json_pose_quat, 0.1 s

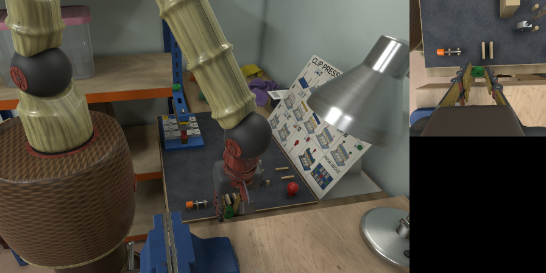R 444 -230 10, -1 29 -96, 100 4 0, 29. Camera 309 -720 551, 13 83 -55, 99 -15 0
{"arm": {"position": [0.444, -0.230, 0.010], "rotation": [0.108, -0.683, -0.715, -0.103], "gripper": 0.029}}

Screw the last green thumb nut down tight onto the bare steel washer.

{"arm": {"position": [0.437, -0.199, 0.036], "rotation": [0.109, -0.683, -0.715, -0.102], "gripper": 0.020}}
